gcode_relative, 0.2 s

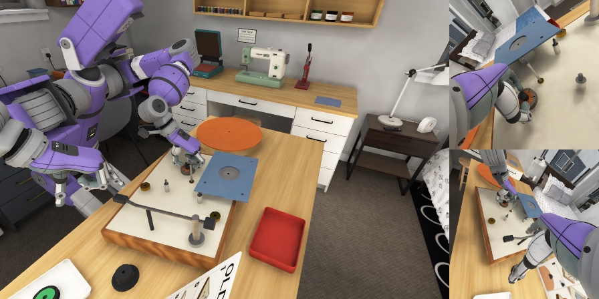R 395 -376 1067, 0 0 -100, 71 71 0, 70, tips 15 -12 123, 15 102 125, 6 44 74, -10 40 66. L 485 -88 929, 0 0 -100, -100 -9 0, 16, tips 17 -25 106, 17 -69 108, 6 -44 74, -10 -41 66. Base. Camera 741 -649 1423, -19 80 -56, 97 25 3

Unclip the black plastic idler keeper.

T1 G91 G1 X0.0 Y0.0 Z0.0 A0.0 B0.0 C0.0 S70.2
T2 G91 G1 X-0.1 Y-0.1 Z-1.3 A0.0 B0.0 C0.0 S10.4
T2 M100 (thumb) 1.0 -5.0 0.0
T2 M100 (index) 1.7 5.2 -0.3
